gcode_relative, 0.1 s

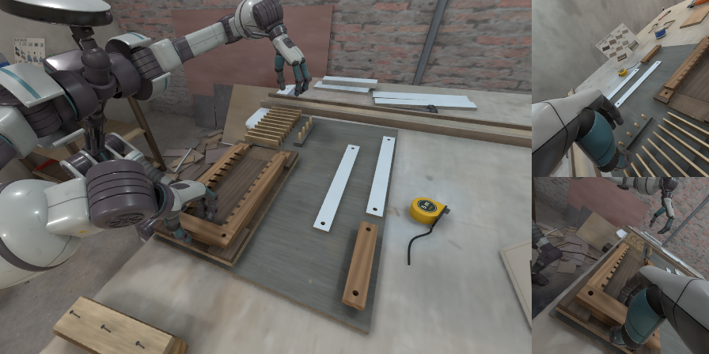R 661 -235 64, 0 1 -100, -3 100 1, 53, tips 21 21 153, 29 94 155, 5 94 154. L 676 345 186, 0 1 -100, -94 33 0, 54, tips 21 -21 153, 29 -95 155, 6 -95 154. Base. Camera 1013 -480 525, -38 66 -65, 89 44 -8

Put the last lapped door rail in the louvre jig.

T1 G91 G1 X6.7 Y1.4 Z11.2 A0.0 B0.0 C-1.5 S56.3
T1 M100 (thumb) -0.1 -1.6 -0.1
T1 M100 (index) 0.0 1.1 0.0
T1 M100 (middle) 0.0 1.1 0.0
